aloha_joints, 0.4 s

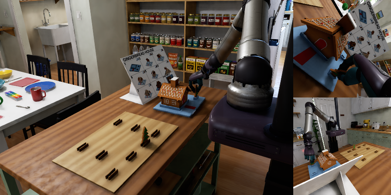R joints 76 57 24 93 60 12 -135, 426 -435 72, 3 -28 -96, 99 10 0, 3, tips 15 37 124, 23 55 125, 7 54 126, -9 38 59, -21 40 54. Torso joints 827. Base. Camera -75 803 629, 52 -75 -41, -83 -55 -4
[1.328, 0.991, 0.423, 1.629, 1.043, 0.216, -2.356, 0.03, 0.015, 0.037, 0.124, 0.023, 0.055, 0.125, 0.007, 0.054, 0.126, -0.009, 0.038, 0.059, -0.021, 0.040, 0.054, 0.827, 0.000, 0.000, 0.000]

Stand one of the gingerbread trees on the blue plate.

[1.316, 0.998, 0.406, 1.617, 1.038, 0.235, -2.338, 0.00, 0.016, 0.049, 0.121, 0.022, 0.051, 0.123, 0.006, 0.049, 0.123, -0.010, 0.038, 0.059, -0.021, 0.040, 0.055, 0.827, 0.000, 0.000, 0.000]
